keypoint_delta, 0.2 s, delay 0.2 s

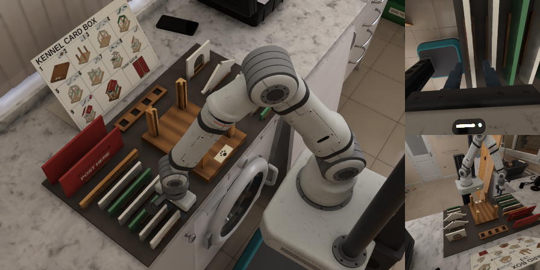R -70 1150 560, 0 100 0, -80 0 60, 39. Base. Camera 1213, 0 81 59, 100 0 0

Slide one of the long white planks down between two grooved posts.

R501521501485500508511500488 B500500500
